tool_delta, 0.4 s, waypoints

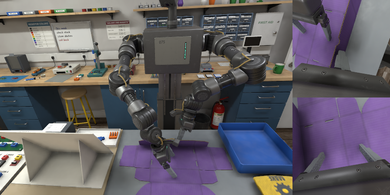R 96 655 545, 47 88 -4, -7 0 -100, 109. L 146 611 669, -31 93 -20, 0 21 98, 0. Base. Camera 673, -2 47 88, 100 5 0

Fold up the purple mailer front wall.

R495499509500499499501 L456554472488484502500 B500500500
